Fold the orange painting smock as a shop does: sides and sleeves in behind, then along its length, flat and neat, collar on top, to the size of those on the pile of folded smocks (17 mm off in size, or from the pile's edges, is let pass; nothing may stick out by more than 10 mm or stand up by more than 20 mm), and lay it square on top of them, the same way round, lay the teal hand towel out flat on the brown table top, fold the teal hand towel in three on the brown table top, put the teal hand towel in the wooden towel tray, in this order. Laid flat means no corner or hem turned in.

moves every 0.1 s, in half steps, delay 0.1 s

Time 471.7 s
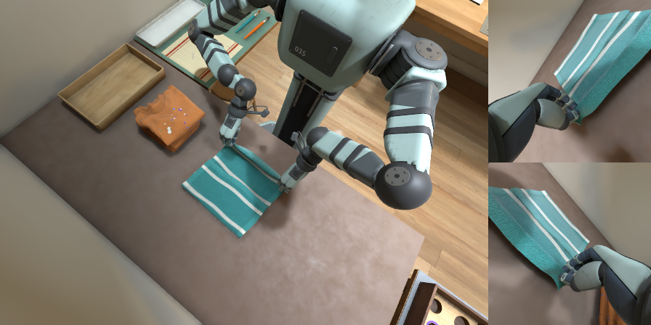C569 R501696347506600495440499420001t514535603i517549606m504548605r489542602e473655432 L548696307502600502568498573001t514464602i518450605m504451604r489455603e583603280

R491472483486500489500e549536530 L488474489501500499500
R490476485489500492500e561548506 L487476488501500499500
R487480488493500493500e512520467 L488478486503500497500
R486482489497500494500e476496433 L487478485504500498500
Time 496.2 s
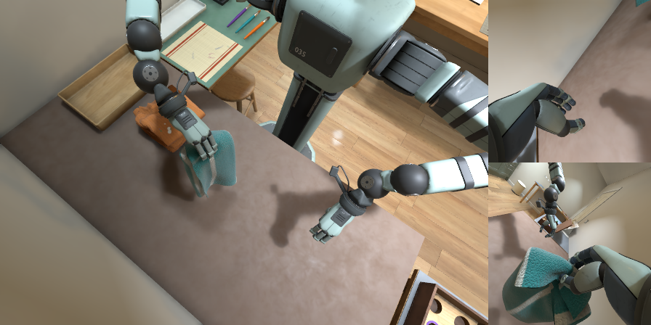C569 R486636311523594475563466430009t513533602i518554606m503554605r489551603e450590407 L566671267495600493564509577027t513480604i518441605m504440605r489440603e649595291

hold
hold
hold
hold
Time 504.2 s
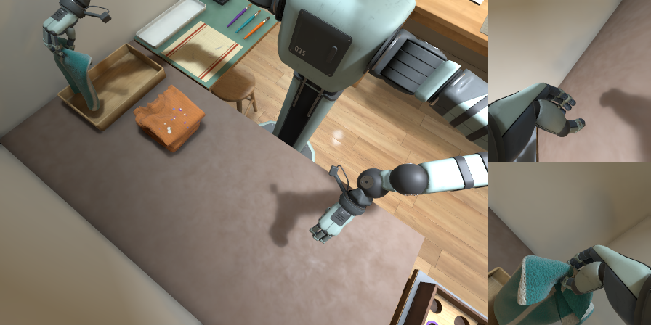C569 R373648393473589464446455429008t507532603i517551605m503553606r489551603e460602458 L566671268495600493564509577027t513480604i518441605m504440605r489440603e648595290

R504514482485500510500
R505518486485500510500t508525489
R507522493486500509500
R509526503487500510500m501490496
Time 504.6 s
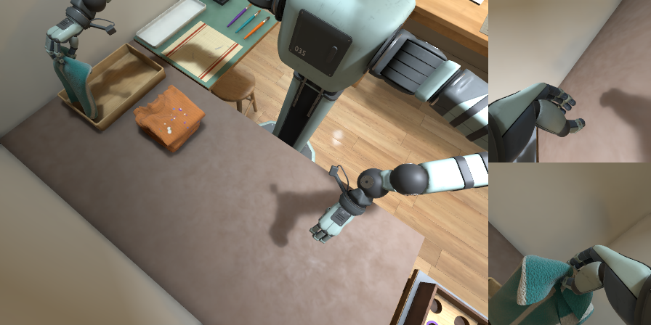C569 R373651389467584456449445434008t507532603i517551605m503553606r489551603e460603457 L566671268495600493564509577027t513480604i518441605m504440605r489440603e648595290

R513526512489500509500i500483493
R516524518492500506500
R516522521t508525488
R515522519497500503500
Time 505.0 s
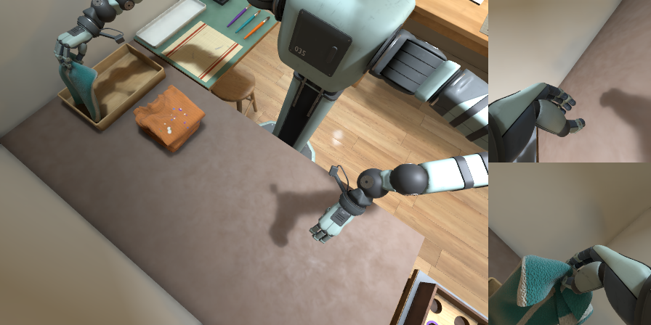C569 R375658392463578450453437438007t508533603i519551606m504554606r489551603e460605457 L566671268495600493564509577027t513480604i518441605m504440605r489440603e648595290

R513522521
R513522521
R515524522
R516522521
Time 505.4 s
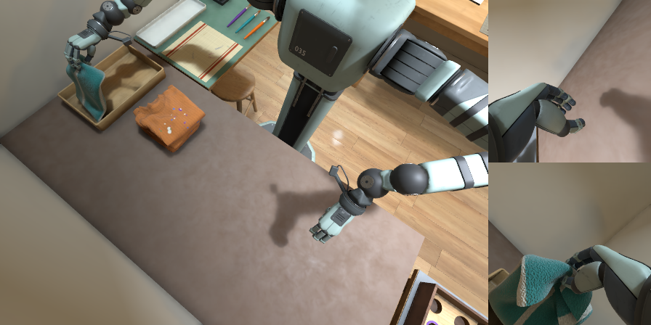C569 R377663396462577449453436438007t509533603i519551606m504554606r489551603e460606456 L566671268495600493564509577027t513480604i518441605m504440605r489440603e648595290

R515520522501500499500
R515518522
R516518524503500497500
R515518522504500496500
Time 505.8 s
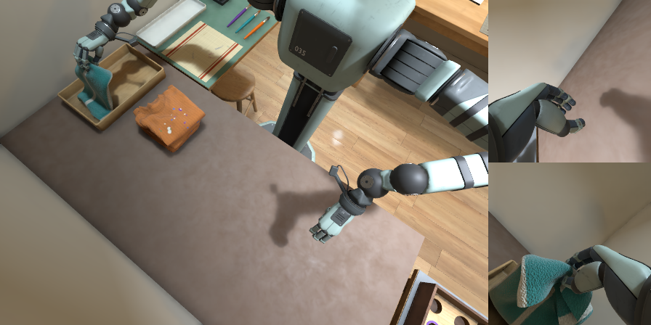C569 R381668401463578450453438438007t509533603i519551606m504554606r489551603e460607457 L566671268495600493564509577027t513480604i518441605m504440605r489440603e648595290

R515516522506500497500
R513514521506500497500
R510510515
R507506510503500497500
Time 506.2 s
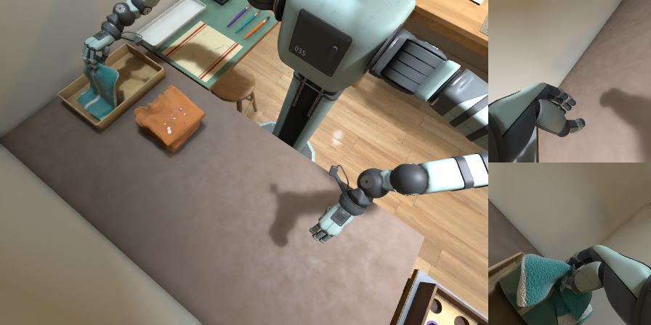C569 R383672405465581453451441435007t509533603i519551606m504554606r489551603e461607459 L566671268495600493564509577027t513480604i518441605m504440605r489440603e648595290

hold
R503498503
hold
hold
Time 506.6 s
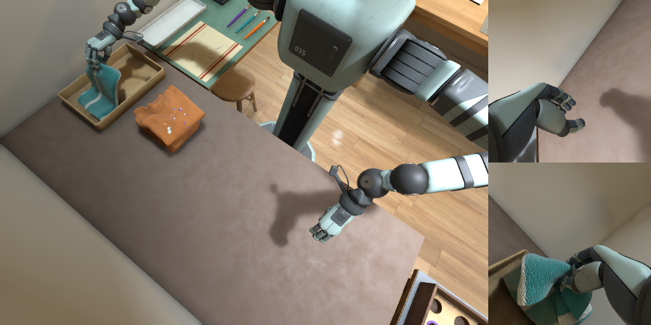C569 R384673407466582454450443435008t509532603i519551606m504553606r489551603e462607459 L566671268495600493564509577027t513480604i518441605m504440605r489440603e648595290

hold
hold
hold
R503498500
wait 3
R503500503503500500500
R506504508504500498500
R510506513506502497500
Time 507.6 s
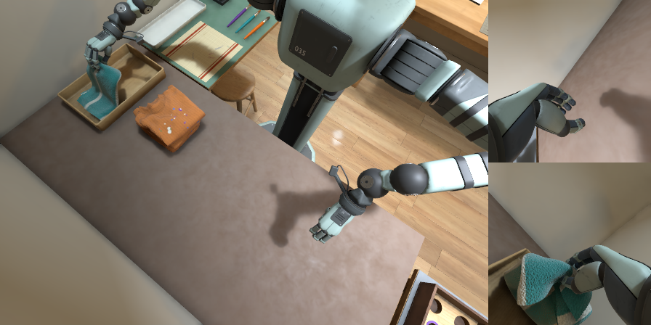C569 R384674407466583455450444434008t509532603i519551606m504553606r489551603e462607459 L566671268495600493564509577027t513480604i518441605m504440605r489440603e648595290

R510510515508502494500
R512512520510500493500
R513514521511500491500
R513516521513500493500
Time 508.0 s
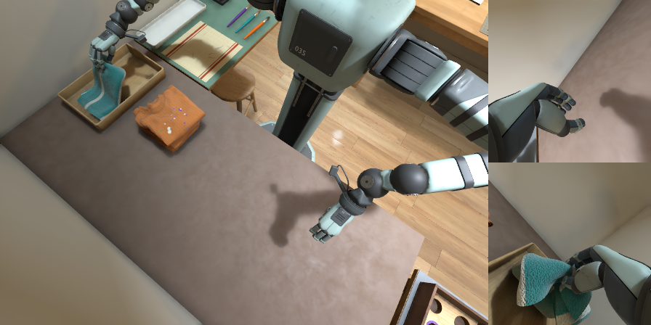C569 R386677411471587461447451431008t509532603i519551605m504553606r489551603e464606462 L566671268495600493564509577027t513480604i518441605m504440605r489440603e648595290

R515516519514500491500
R513516521514500491500
R512516520514500491500
R512516517513500490500
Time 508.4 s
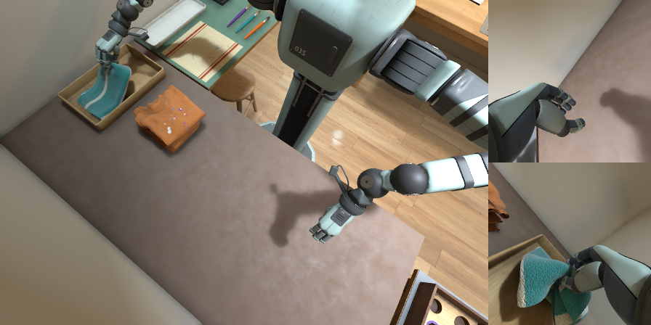C569 R389682416478593471444463426007t509531604i519550605m504553606r489550603e466606465 L566671268495600493564509577027t513480604i518441605m504440605r489440603e648595290

R512514517513500490500
R509512517515502490500
R509512514515502490500t507527487
R510510513514500491500
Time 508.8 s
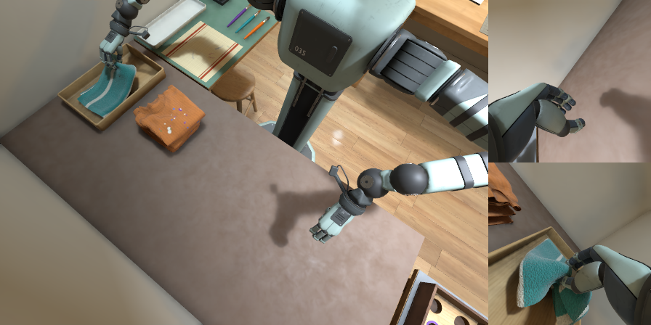C569 R391685419484597480441474423007t509531604i519550605m504552605r489550603e467605466 L566671268495600493564509577027t513480604i518441605m504440605r489440603e648595290

R509508511514500491500
R509506511514500488500
R509506511514500488500
R509508511514500491500
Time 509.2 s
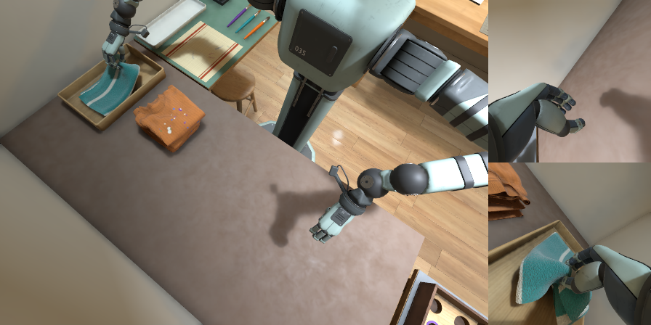C569 R393687422493599491440489421007t509531604i519549605m504552605r489550603e466605465 L566671268495600493564509577027t513480604i518441605m504440605r489440603e648595290

R509512511514500491500
R509516508511500491500
R506522506510500493500
R504528504
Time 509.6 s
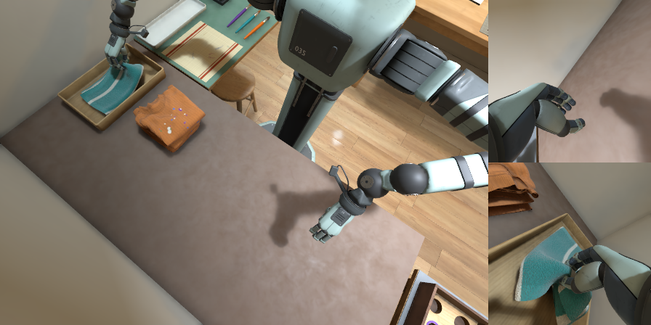C569 R395691424499600499440498420007t509530604i519549605m504551605r489549602e464605463 L566671268495600493564509577027t513480604i518441605m504440605r489440603e648595290

R501528501
R501528501
R503524500
R504518501
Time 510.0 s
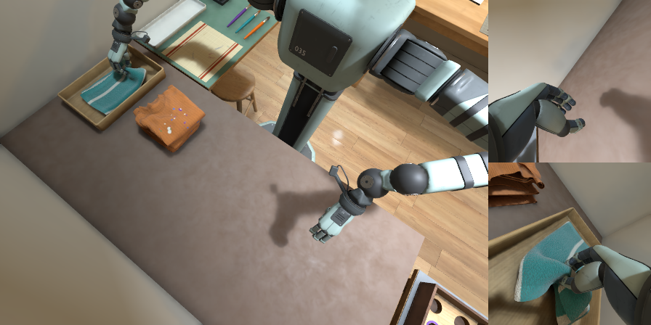C569 R395697425500600500440500420007t509530604i519549605m504551605r489549602e462606460 L566671268495600493564509577027t513480604i518441605m504440605r489440603e648595290

R503512500
hold
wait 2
R501500499
R500504497
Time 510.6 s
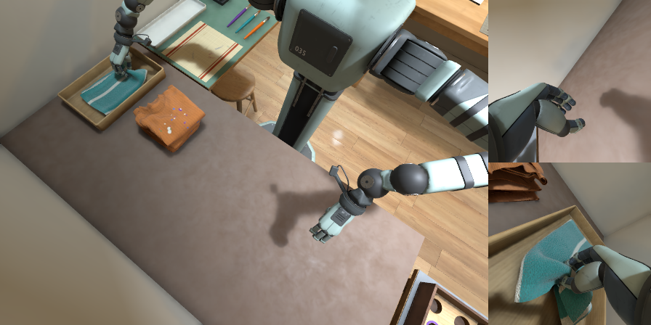C569 R395699425500600500440500420007t509530604i519549605m504551605r489549602e461607458 L566671268495600493564509577027t513480604i518441605m504440605r489440603e648595290

R497508494
R494508492499500501500
R494510492
R496512493499500501500
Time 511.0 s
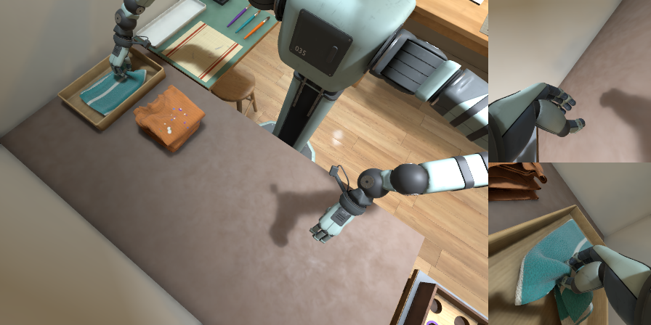C569 R394701423499600499440499420007t509531604i519549605m504551605r489549602e459608455 L566671268495600493564509577027t513480604i518441605m504440605r489440603e648595290

R497510494
R497508497
R499508499
hold
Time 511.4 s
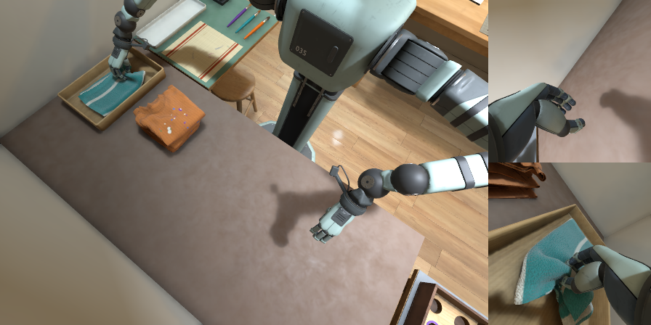C569 R393702422499600499440498420007t509530604i519549605m504551605r489549602e458609454 L566671268495600493564509577027t513480604i518441605m504440605r489440603e648595290

hold
hold
R503508503499500501500t506522491i498489496m499493498r500497499
R504508504t505507497i498498499m499499499r500502499
R506506506t504499500i499501500m499499500
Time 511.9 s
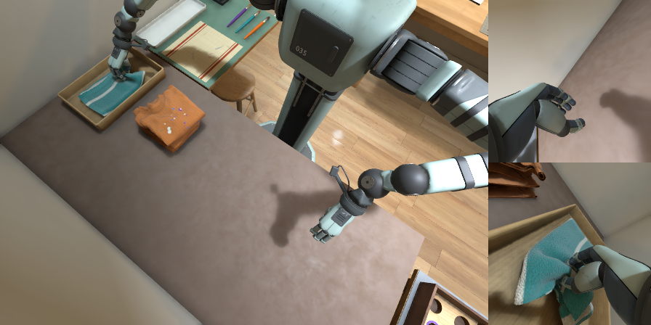C569 R393702422498600499440497420008t509530604i519549605m504552605r489550603e458608454 L566671267495600493564509577027t513480604i518441605m504440605r489440603e648595290

R504508507t504494501i499505501m500503500r500505500
R506508508t505496501i499502500m500499500r500502500
Rt505493501i499504500m500503500r500505500
R509506508t505495500i500501499m500500499r500501500
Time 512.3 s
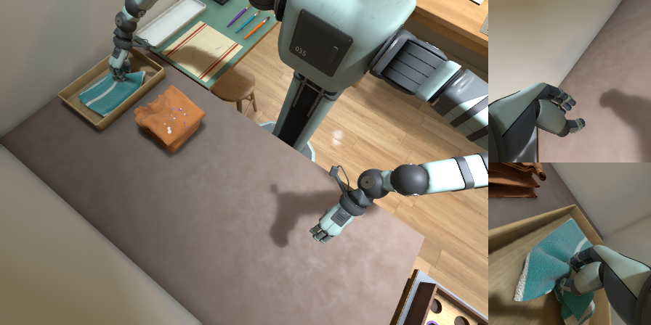C569 R393702422498600498440497420015t510527604i518554606m503555606r489554602e459608455 L566671267495600493564509577027t513480604i518441605m504440605r489440603e648595290

R507506510t505491500i500505499m500503499r500503500
R506504508t504493500i500502499m500501499r500501500
R506504508t503490501i500506500m500505500r500504500
R507504507t502491501i500506501m500505500
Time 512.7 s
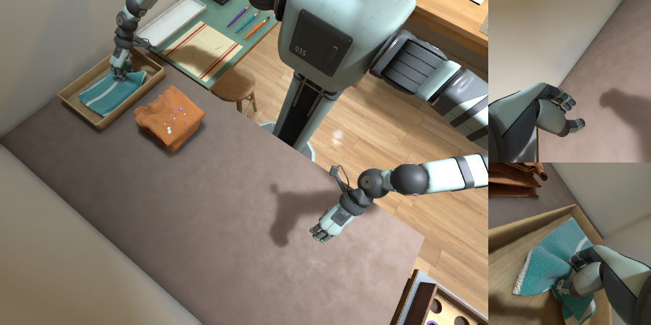C569 R393702423498600498440497420023t514522604i518558605m503557605r489557602e459608455 L566671267495600493564509577027t513480604i518441605m504440605r489440603e648595290

R507502507t501488500i500509500m500509500r500506500
R506502508t500491500i500507500r500504500
R506502506t500490500i500509500m501509500r501507500
R504500504t498496500i500507500m501507500r501506500
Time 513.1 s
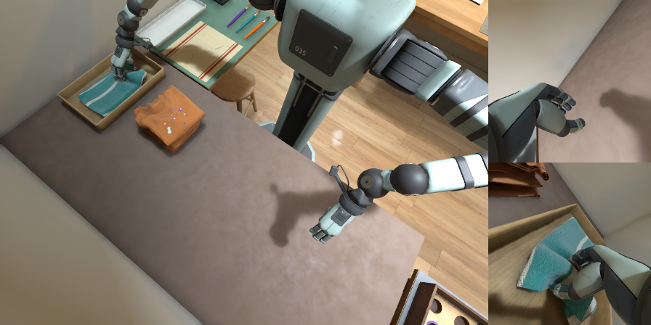C569 R394702424498600498440497420041t515511604i518565605m503564604r489563602e459608456 L566671268495600493564509577027t513480604i518441605m504440605r489440603e648595290

R504500504i500509500m501510500r501510499
R504500504t498501500i500507500r500508499
R504500504t499498500i499509499m500509500r500508500
R504500504t499499501i499506500r499502500
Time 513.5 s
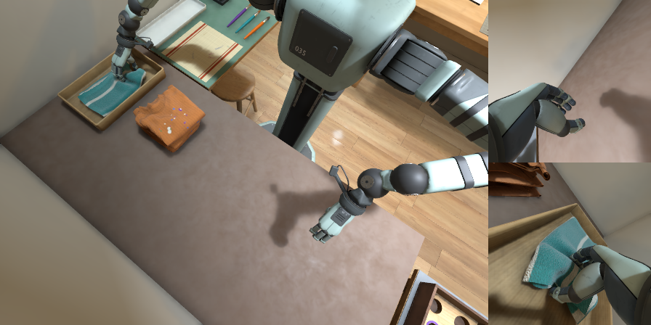C569 R395703425498600498440497420054t514507604i518573605m504573604r490572602e460608457 L566671268495600493564509577027t513480604i518441605m504440605r489440603e648595290

R504500504t499496500i500507499m499507500r500502501
R504500504t500498500i500503500m499504501
R504500504t500495500i500504500m499506501r500503500
Rr500503500
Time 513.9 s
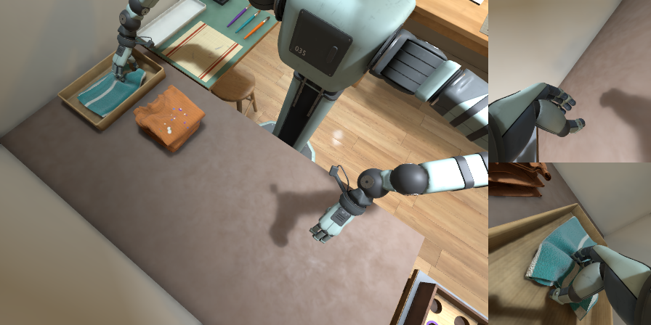C569 R395703426498600498440497420063t513505605i517581604m504580604r490576602e460608457 L566671268495600493564509577027t513480604i518441605m504440605r489440603e648595290

R503500503t500497500i500501501m500503501
Ri501499501m500501501
Ri501497501m500499500
Rm500498500r500499500
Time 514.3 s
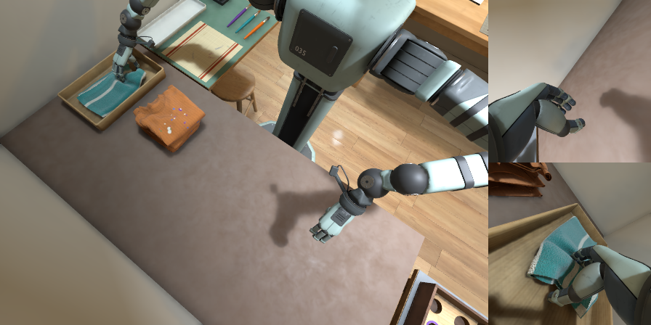C569 R396703426498600498440497420069t513501605i518582605m504582605r490579602e460608457 L566671268495600493564509577027t513480604i518441605m504440605r489440603e648595290

Ri500496500m500498500
R503496500i500496500m499497500
R501490499i500496500
R500480500i501496500m500497500
R500474500t500501500i500497500m500499500r500499500
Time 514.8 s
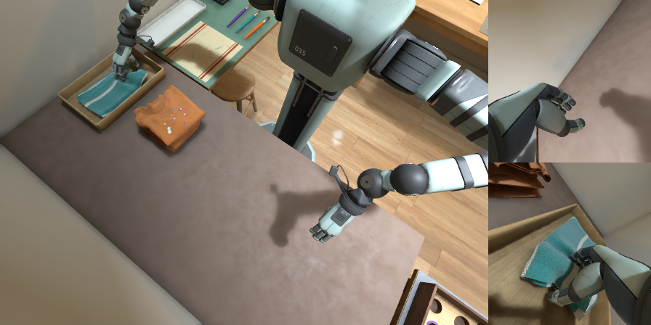C569 R396701426498600498440498420065t513501605i517578605m503579605r490578602e461607458 L566671268495600493564509577027t513480604i518441605m504440605r489440603e648595290

R500470500t500502500r500497500
R501466499t500508501i500496501m500498500r500494500
R503466503t500502500i500499500m500497500r500499500
R506468503t500507500i500495500m500498500r500499500
